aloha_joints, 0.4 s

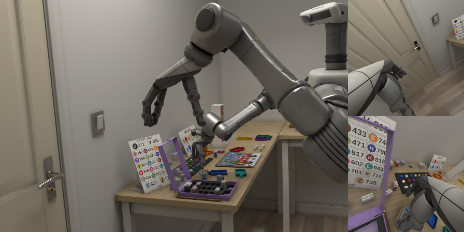R joints 54 67 -76 110 40 -76 118, 653 -362 82, 3 14 -99, 66 -75 -9, 44, tips 12 9 134, 16 93 135, 7 47 80, -11 43 71. L joints -17 85 62 130 96 -96 32, 394 514 455, 0 0 -100, -100 0 0, 104, tips 9 10 133, 25 -112 135, 7 -113 135, -11 -113 131. Torso joints 749. Base. Camera 56 1353 609, 37 -91 -16, -93 -37 -6
[-0.305, 1.480, 1.077, 2.261, 1.671, -1.674, 0.560, 1.00, 0.009, 0.010, 0.133, 0.025, -0.112, 0.135, 0.007, -0.113, 0.135, -0.011, -0.113, 0.131, 0.949, 1.161, -1.331, 1.913, 0.692, -1.329, 2.059, 0.43, 0.012, 0.009, 0.134, 0.016, 0.093, 0.135, 0.007, 0.047, 0.080, -0.011, 0.043, 0.071, 0.749, 0.000, 0.000, 0.000]

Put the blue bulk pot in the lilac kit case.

[-0.305, 1.480, 1.077, 2.261, 1.671, -1.675, 0.560, 1.00, 0.009, 0.010, 0.133, 0.025, -0.112, 0.135, 0.007, -0.113, 0.135, -0.011, -0.113, 0.131, 0.959, 1.089, -1.356, 1.898, 0.699, -1.581, 2.208, 0.43, 0.012, 0.009, 0.134, 0.016, 0.093, 0.135, 0.006, 0.047, 0.080, -0.011, 0.043, 0.071, 0.749, 0.000, 0.000, 0.000]
